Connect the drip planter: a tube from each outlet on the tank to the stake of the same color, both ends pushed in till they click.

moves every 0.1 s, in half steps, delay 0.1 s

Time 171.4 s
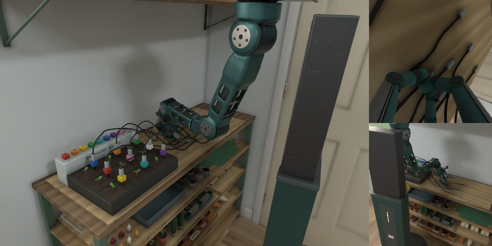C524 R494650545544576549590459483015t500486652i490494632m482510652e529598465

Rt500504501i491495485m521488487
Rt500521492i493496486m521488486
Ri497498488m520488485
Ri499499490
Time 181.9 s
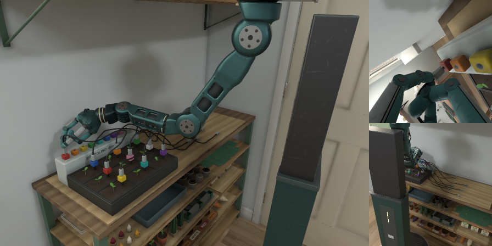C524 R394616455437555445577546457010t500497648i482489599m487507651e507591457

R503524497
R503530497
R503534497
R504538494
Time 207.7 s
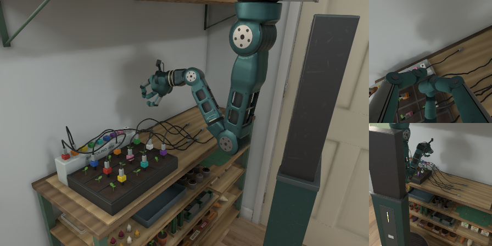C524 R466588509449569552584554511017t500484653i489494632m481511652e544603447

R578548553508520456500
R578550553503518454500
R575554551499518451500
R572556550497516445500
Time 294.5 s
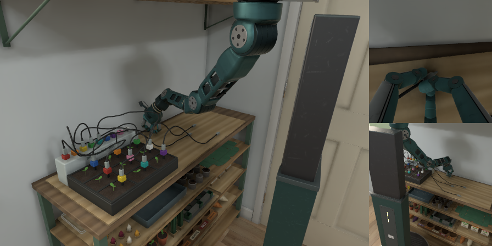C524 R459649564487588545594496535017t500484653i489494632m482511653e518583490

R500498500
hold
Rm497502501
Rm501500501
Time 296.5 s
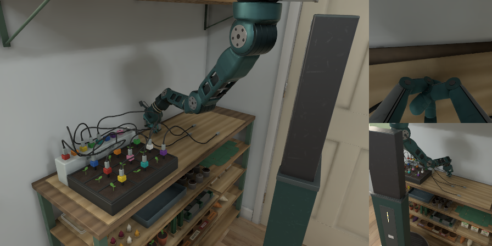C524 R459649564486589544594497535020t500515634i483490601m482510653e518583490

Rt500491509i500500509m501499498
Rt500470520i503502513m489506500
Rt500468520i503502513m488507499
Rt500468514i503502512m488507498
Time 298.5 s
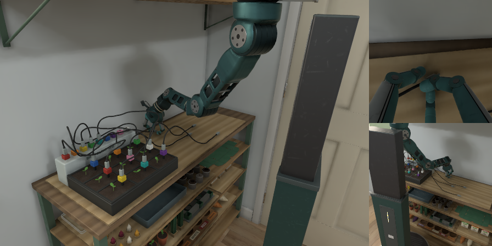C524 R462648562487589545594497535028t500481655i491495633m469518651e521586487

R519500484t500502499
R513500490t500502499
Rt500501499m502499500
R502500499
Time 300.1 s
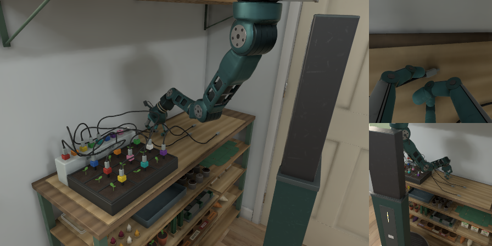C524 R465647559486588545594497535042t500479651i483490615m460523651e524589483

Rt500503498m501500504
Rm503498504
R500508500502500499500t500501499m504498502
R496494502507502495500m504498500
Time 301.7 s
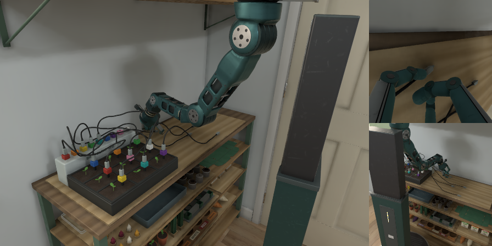C524 R464644557513577563593468519036t500483647i483490615m463521652e518591476

hold
Ri505503511m514492500
Ri503502508m509495499
hold
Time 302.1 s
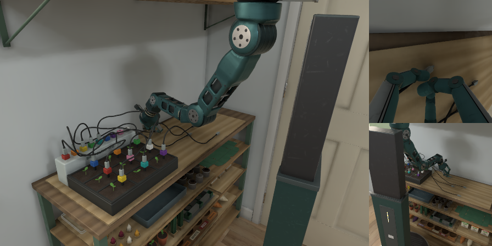C524 R464644557513577563593468519017t500490647i488493627m478513653e518591476

Rt500500501
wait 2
Rt500499501
Rt500498501
Rt500497502
Rt500496503
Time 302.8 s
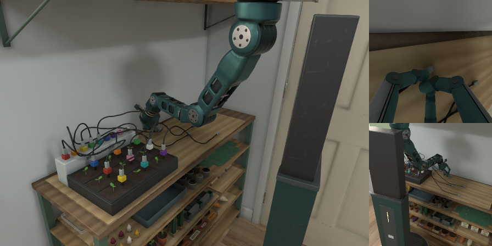C524 R464644557513577563593468519015t500487650i489494632m481511652e518591476

hold
Rt500497502
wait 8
R504498509487504505500
R506496519476508514500
R507494527467512520500
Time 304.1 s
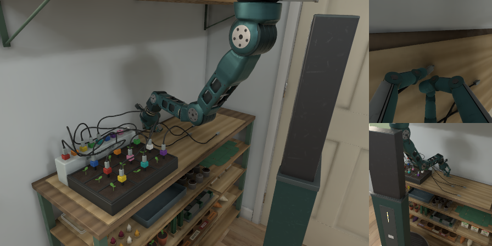C524 R464644558512581558594472519017t500484652i489494632m481511652e517590478

R509498527463512521500
R506504519470510517500
R502512510480506510500
R497518499491504506500
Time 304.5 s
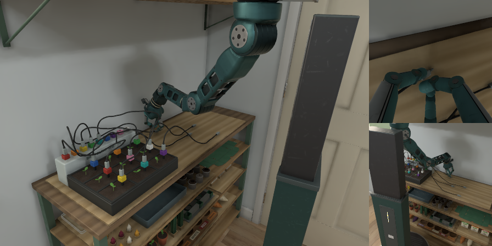C524 R465645562505593537598489516017t500484652i489494632m481511652e517583488

R495520493
R497514493
hold
hold
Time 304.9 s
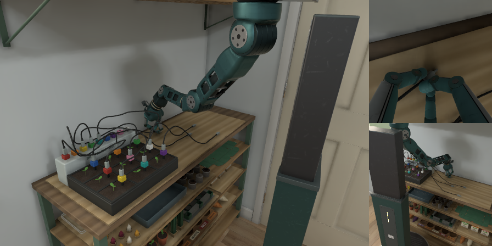C524 R465648562504593535598491515017t500484652i489494632m481511652e517582490

hold
hold
hold
Rt500504500i498499496m503498500
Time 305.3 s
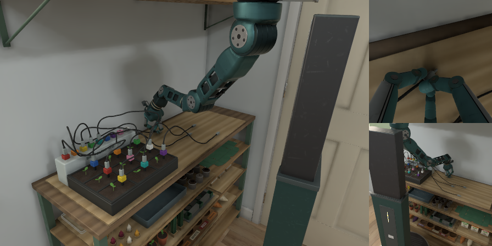C524 R465648562503593536598491515017t500484652i489494632m481511652e517582490

Rt500519493i492495486m518490492
Ri491495485m521488487
Rt500521490i494496486m521488487
Rt500528484i497498489
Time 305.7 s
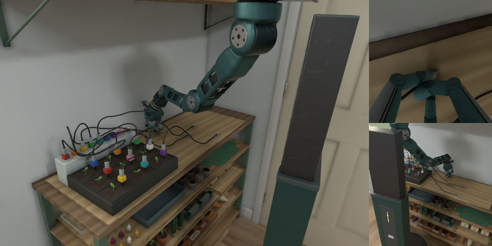C524 R465648562503593536598491515016t500491652i482490619m485509652e517582490

Rt500527483i499500490m521488487
Rt500523484i500500491m523487485
Rt500517488i501500492m527485484
Rt500514490i501501492m529485483
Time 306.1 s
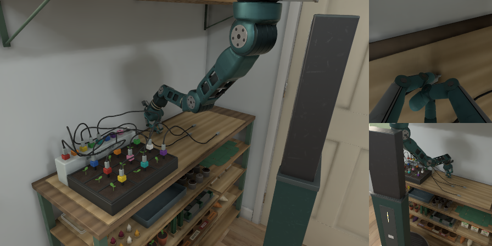C524 R465648562503593536598491515015t500500649i480489607m480512653e517582490

hold
hold
hold
hold
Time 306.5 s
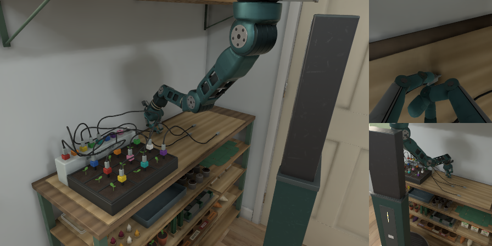C524 R465648562503593536598491515014t500499650i481489599m480511653e517582490

hold
R498472496508500510500
R494440491516502519500
R493414483524502527500
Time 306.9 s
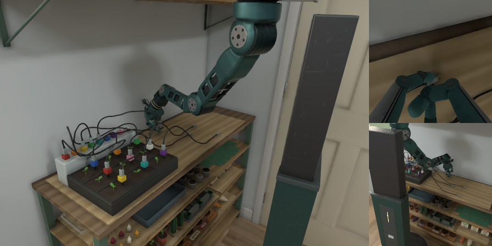C524 R464644561499592539599494515014t500499650i481489599m480511653e518584488

R494400479528502532500
R492394475529502534500
R488394477527502534500
R484396476522498532500
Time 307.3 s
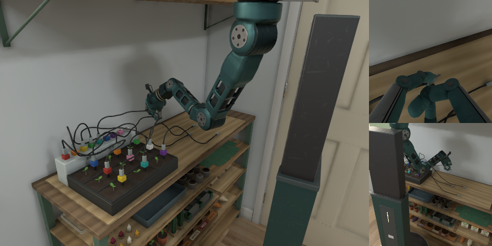C524 R462623557480580556598515514014t500499650i481489599m480511653e526594476

R482398473517496530500
R480398467515496531500
R479400463512496530500
R476406458508492529500
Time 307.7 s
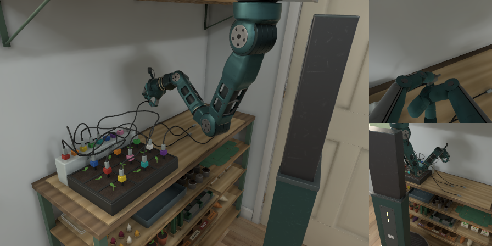C524 R458601551462566565592535519014t500499650i481489599m480511653e530597469

R471410451506490530500
R467418445501486530500
R462424438497482529500
R454438430492480527500
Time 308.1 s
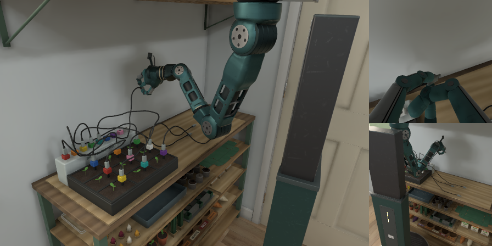C524 R451582540443554562580553527014t500499650i481489599m480511653e531598467

R449454423486478525500
R447474418477474522500
R446494414469472519500
R444516417463470515500
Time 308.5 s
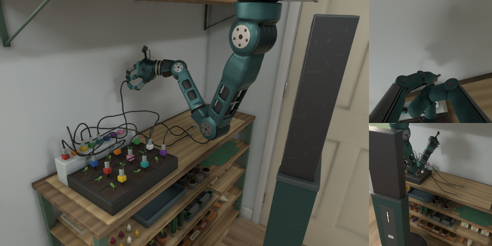C524 R440573523425550544564570531014t500499650i481489599m480511653e529598465

R447536422458472508500
R450554430451474503500
R455568436446476500500
R461578447442480496500
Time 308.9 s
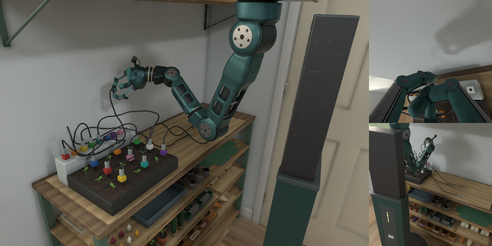C524 R429582505417555510556581518014t500499650i481489599m480511653e528598463

R467588455440484490500
R474594468436490487500
R481594480438494486500
R489580489448498489500
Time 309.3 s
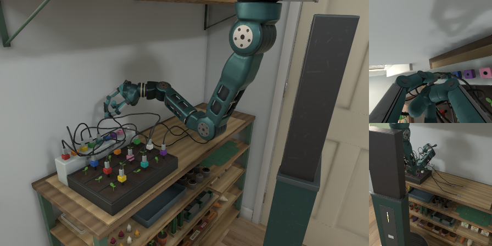C524 R422601496422557476561578486014t500499650i481489599m480511653e526598464

R496560495461500490500
R499532498480500493500
hold
hold
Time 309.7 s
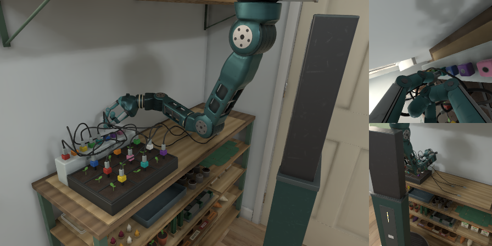C524 R421612494425554462566569469014t500499650i481489599m480511653e524597466

hold
R500500500500500500500
hold
hold
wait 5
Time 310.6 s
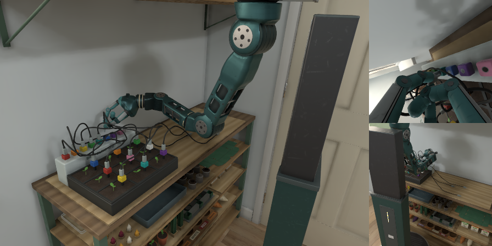C524 R421612494425555462566569470014t500499650i481489599m480511653e524597466

hold
hold
hold
hold
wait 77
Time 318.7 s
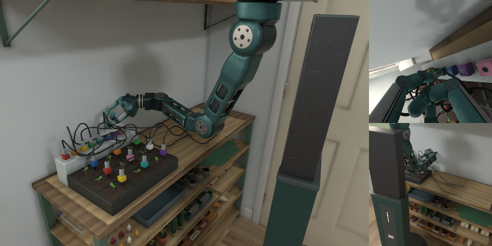C524 R421612494425555462566569470014t500499650i481489599m480511653e524597466

hold
R501502502
R496510512
R493518520
R495520515
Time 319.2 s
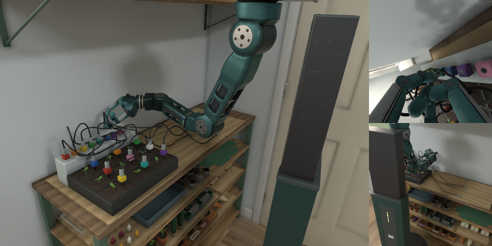C524 R421613495425555462566569470014t500499650i481489599m480511653e524596467

R500520504
R508514493
R514506486
R517500484
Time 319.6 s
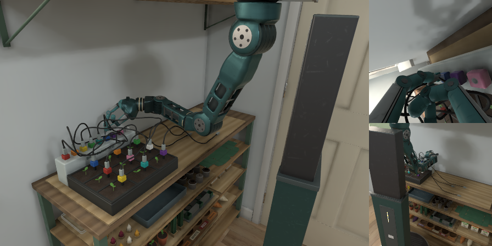C524 R421616497425555462566569470014t500499650i481489599m480511653e523596468

R515498485
R515500485
R517502482
R517502482
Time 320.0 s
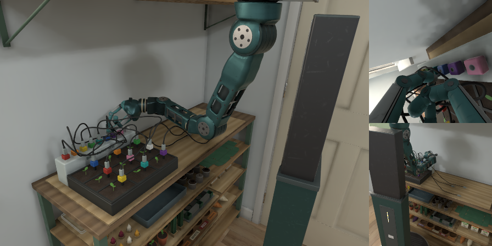C524 R424616493425555462566569470014t500499650i481489599m480511653e527598464

R514500486
R510500492
hold
hold
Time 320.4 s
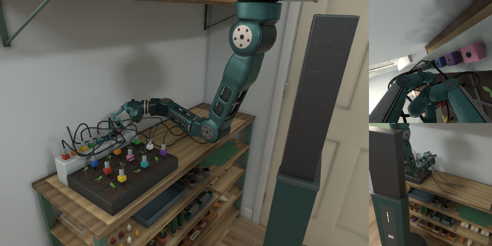C524 R427616491425555462566569470014t500499650i481489599m480511653e530599462

hold
R494484502
R491472506
R484478513
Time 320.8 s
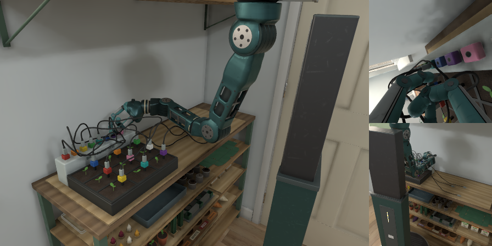C524 R427615491425555462566569470014t500499650i481489599m480511653e529599462

R480494519
R479504517
R486508512
R492506507
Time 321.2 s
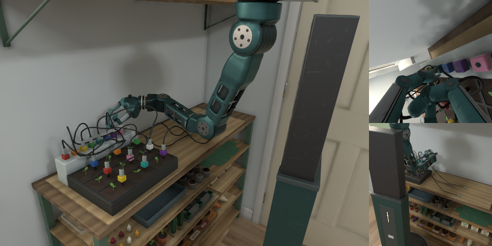C524 R423613494426555462566569470014t500499650i481489599m480511653e526597465

hold
hold
hold
hold
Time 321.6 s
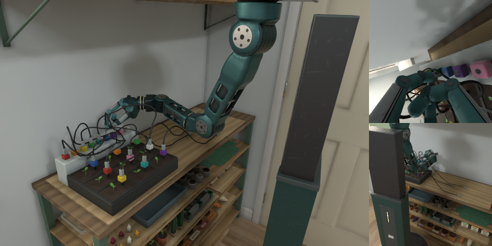C524 R422614495425555462566569470014t500499650i481489599m480511653e525597466

hold
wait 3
R494498500504500494500
R488496503509500490500
R488498503509500490500
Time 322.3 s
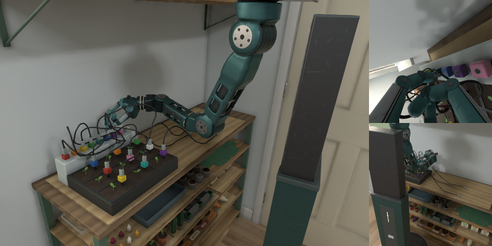C524 R422614495426556462567568470014t500499650i481489599m480511653e524596466

R492504501506500493500
R496510500
R500512500
R506508498
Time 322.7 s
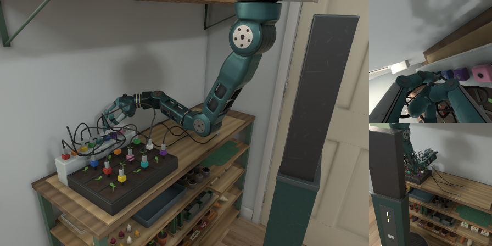C524 R420615495429562465571566474014t500499650i481489599m480511653e522596467

R507504495
R509502494
R509500494
R505500496
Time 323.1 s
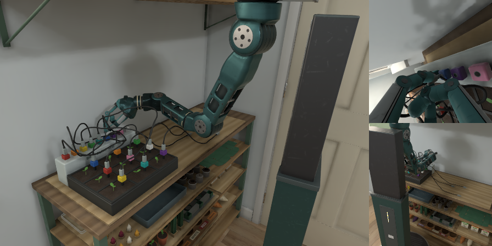C524 R421616495429562465570566473014t500499650i481489599m480511653e523596466

hold
hold
hold
hold
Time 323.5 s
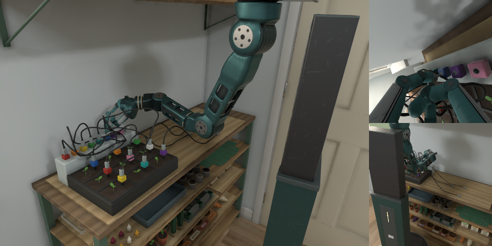C524 R422616494429562465570566473014t500499650i481489599m480511653e524597465

hold
R500504500499506498500
R503506501501510497500
R504506498501516497500
R503504497500522500500
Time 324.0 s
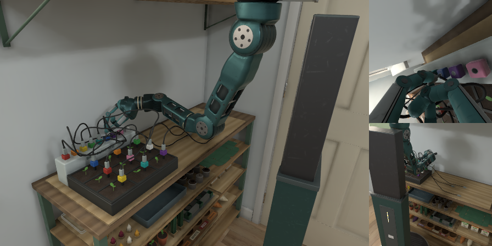C524 R422617494429562468570565471014t500499650i481489599m480511653e525597464

R503502497500526500500
R505502496500524500500
R503502497500520500500
R501502497500516500500
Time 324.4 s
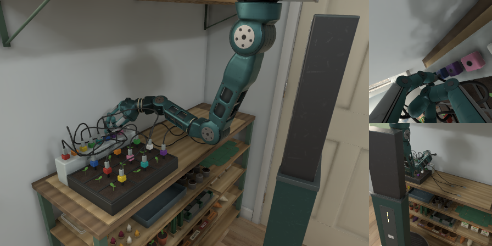C524 R422617494425563479565565461013t500499649i481489599m481511653e529600458

R501502497
hold
hold
hold
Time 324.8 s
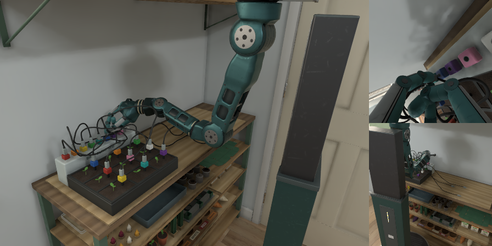C524 R423617494423562486561565455013t500499650i481489599m481511653e531600456

hold
hold
hold
hold
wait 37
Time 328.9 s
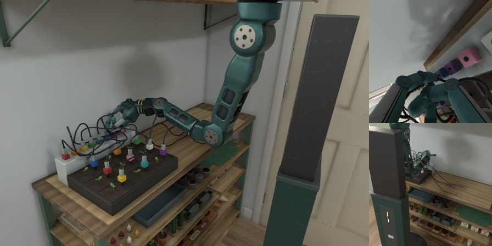C524 R423617494423562486561565455013t500499650i481489599m481511653e531600456

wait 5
R499502498500508500500
R501504497502514499500
R500504496502514499500
R500506496500514500500
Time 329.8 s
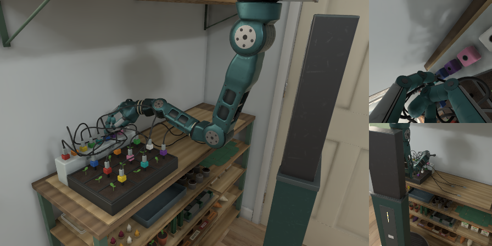C524 R423617494423563490559565452013t500499650i481489599m481511653e532601455

R501512497
R499518498500504500500
R499524498
R499530498500502496500
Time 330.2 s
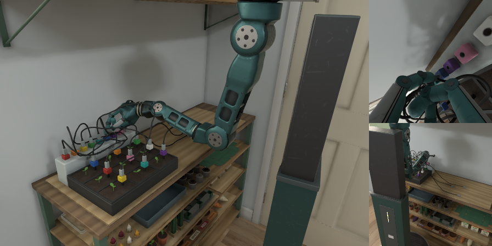C524 R423618494421561495555566448013t500499650i481489599m481511653e533601453

hold
R499524498500500496500
R499514498
R499506498
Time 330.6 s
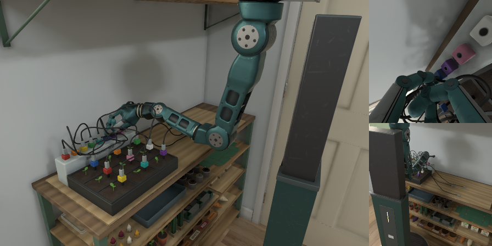C524 R423619494421561496554566448013t500499650i481489599m481511652e534601453

R497504499
hold
hold
R501506497
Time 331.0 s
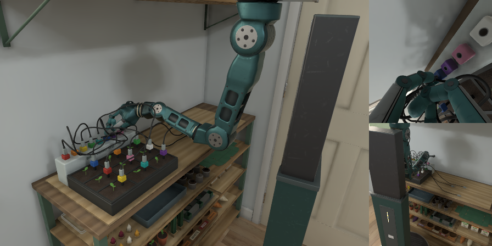C524 R423619494422562496555565448013t500499650i481489599m481511652e534601453

R504508498
R507508497
R510508498
R510508498
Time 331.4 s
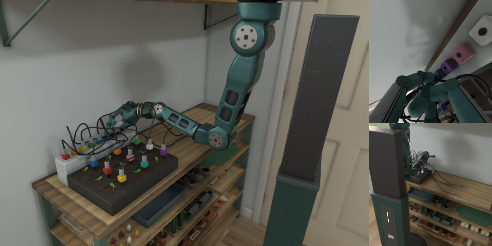C524 R424619494422562496555566448013t500498650i481489599m481511652e534601452

R510508498
R508508499
hold
R502512499
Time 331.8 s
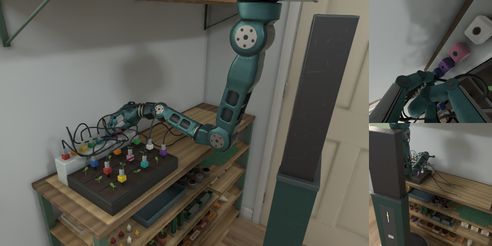C524 R425619494422562496555566448014t500498650i481489599m482511652e535602452

R499516498
R499522498
R499528498
hold
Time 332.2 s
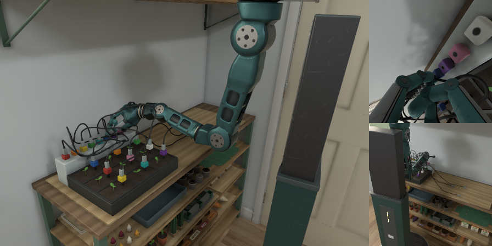C524 R425619494421561496554566448013t500498650i481489599m482511652e535602452

hold
R497506497
R499494498
R499492498
